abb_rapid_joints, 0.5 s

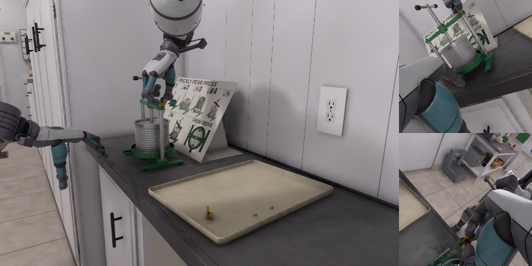R joints 114 14 -113 80 -60 99 37, 640 -9 205, -1 0 -100, -91 -42 1, 5, tips 20 40 133, 27 76 135, 9 54 92. L joints 16 18 -62 125 -56 -98 75, 405 0 36, 34 16 -93, -84 -39 -38, 119, tips 21 14 152, 30 -130 154, 6 -130 154. Torso joints 499. Camera 315 -884 338, 46 86 -23, 88 -47 0
T_ROB_R: MoveAbsJ [113.6,14.1,-112.9,80.1,-59.8,98.6,36.7], vmax, fine, tool0;
T_ROB_R: g_MoveTo 4.9;
T_ROB_R: Set_thumb [19.8,39.7,132.8];
T_ROB_R: Set_index [27.1,76.1,134.6];
T_ROB_R: Set_middle [8.7,53.8,91.8];
T_ROB_L: MoveAbsJ [15.9,17.9,-61.6,124.8,-55.5,-97.8,75.4], vmax, fine, tool0;
T_ROB_L: g_MoveTo 119.0;
T_ROB_L: Set_thumb [21.4,13.6,151.9];
T_ROB_L: Set_index [29.9,-129.7,153.6];
T_ROB_L: Set_middle [5.8,-130.2,154.5];
Set_torso [498.8];

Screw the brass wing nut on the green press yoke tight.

T_ROB_R: MoveAbsJ [115.3,13.3,-113.0,82.6,-63.9,101.9,28.0], vmax, fine, tool0;
T_ROB_R: g_MoveTo 10.4;
T_ROB_R: Set_thumb [27.1,36.4,133.9];
T_ROB_R: Set_index [25.2,79.3,135.1];
T_ROB_R: Set_middle [8.7,53.9,93.4];
T_ROB_L: Set_thumb [21.3,13.5,151.9];
T_ROB_L: Set_index [29.9,-129.6,153.6];
T_ROB_L: Set_middle [5.8,-130.1,154.5];
